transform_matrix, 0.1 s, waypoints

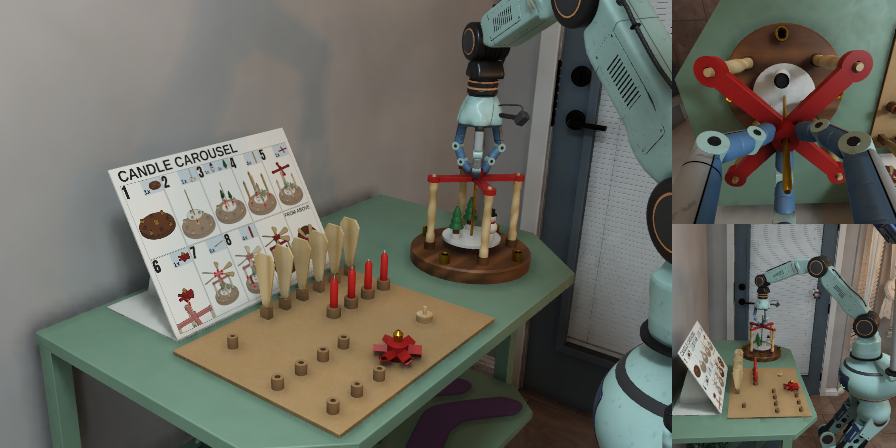R 477 -327 1019, -1 1 -100, 54 84 0, 19, tips 0 -17 146, 17 10 146, -13 8 146. Base. Camera -200 1002 1436, 58 -74 -35, -79 -62 2
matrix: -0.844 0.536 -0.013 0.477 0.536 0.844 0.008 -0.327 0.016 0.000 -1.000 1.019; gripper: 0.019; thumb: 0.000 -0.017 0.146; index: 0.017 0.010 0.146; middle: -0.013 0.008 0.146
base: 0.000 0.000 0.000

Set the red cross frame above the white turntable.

matrix: -0.844 0.536 -0.022 0.477 0.536 0.844 0.008 -0.327 0.023 -0.006 -1.000 1.020; gripper: 0.041; thumb: 0.000 -0.028 0.146; index: 0.025 0.014 0.146; middle: -0.025 0.015 0.146
